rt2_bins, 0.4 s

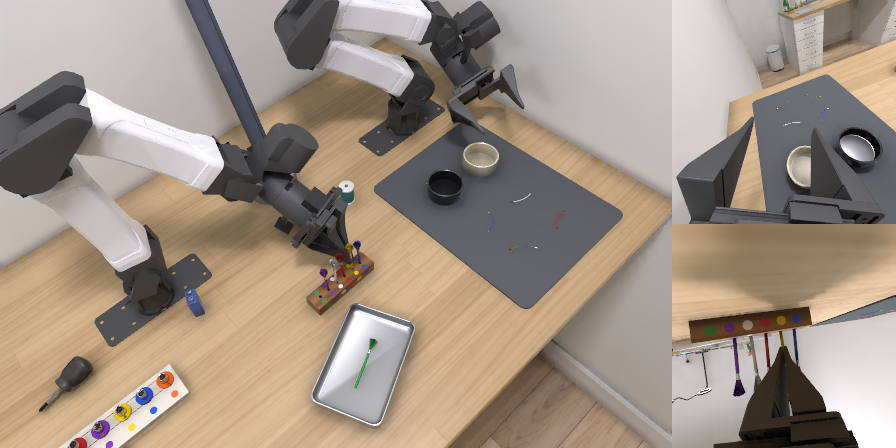R 255 -27 52, 83 27 -48, -32 95 -1, 3. L 262 332 130, 91 -18 -37, -33 -85 -40, 75. Camera 630 -301 761, -49 35 -80, 65 75 -8

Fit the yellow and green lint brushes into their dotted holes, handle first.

0 129 129 125 130 127 128 255 128 128 128 128 128 128 0
